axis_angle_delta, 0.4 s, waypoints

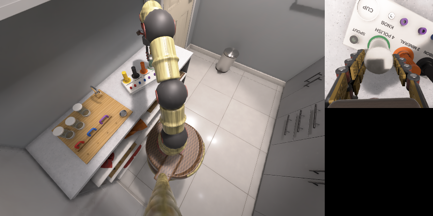R 536 -479 154, 0 0 -100, -14 99 0, 56. Base. Camera 11 134 795, 25 -37 -89, -83 -55 0

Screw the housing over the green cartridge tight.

position: 0.1 -0.1 -0.1; rotation: 0.09 0.28 -0.95 0.7; gripper: 6.7
